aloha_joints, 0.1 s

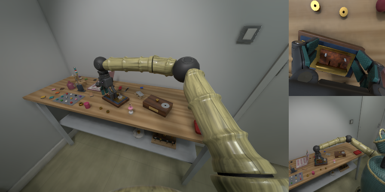R joints 109 2 80 77 111 86 -70, 742 242 61, 0 0 -100, 61 79 0, 93. Torso joints 402. Head -2 35. Camera 138 -3 468, 82 -2 -57, -3 -100 0
[1.904, 0.036, 1.398, 1.341, 1.933, 1.501, -1.218, 0.83, 0.402, -0.030, 0.608]

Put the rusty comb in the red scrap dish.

[1.895, 0.037, 1.392, 1.348, 1.924, 1.489, -1.214, 0.83, 0.402, -0.029, 0.608]
